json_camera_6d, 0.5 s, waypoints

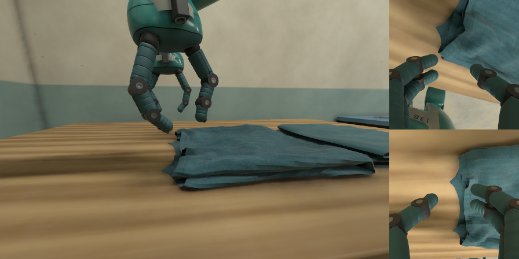R -70 -63 367, 3 98 21, 99 -6 13, 42, tips 0 -30 145, 12 29 146, -12 29 146. L -17 -20 188, 14 96 23, 86 -23 46, 42, tips 0 30 146, 12 -29 146, -12 -29 146. Base. Head -22 12. Camera 120, 0 -98 -21
{"right": {"position": [-0.070, -0.063, 0.367], "rotation": [-0.142, -0.208, 0.968, 0.990, -0.056, 0.133], "gripper": 0.042, "thumb": [0.000, -0.030, 0.145], "index": [0.012, 0.029, 0.146], "middle": [-0.012, 0.029, 0.146]}, "left": {"position": [-0.017, -0.020, 0.188], "rotation": [-0.497, -0.133, 0.858, 0.857, -0.234, 0.460], "gripper": 0.042, "thumb": [0.000, 0.030, 0.146], "index": [0.012, -0.029, 0.146], "middle": [-0.012, -0.029, 0.146]}, "base": [0.000, 0.000, 0.000], "head": [-0.383, 0.210]}

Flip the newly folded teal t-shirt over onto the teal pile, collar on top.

{"right": {"position": [-0.036, -0.056, 0.398], "rotation": [-0.142, -0.206, 0.968, 0.980, -0.167, 0.109], "gripper": 0.042, "thumb": [0.000, -0.031, 0.146], "index": [0.012, 0.030, 0.147], "middle": [-0.012, 0.029, 0.147]}, "left": {"position": [-0.020, -0.006, 0.192], "rotation": [-0.130, -0.207, 0.970, 0.983, -0.156, 0.098], "gripper": 0.042, "thumb": [0.000, 0.030, 0.146], "index": [0.012, -0.029, 0.146], "middle": [-0.012, -0.029, 0.146]}, "base": [0.000, 0.000, 0.000], "head": [-0.380, 0.210]}
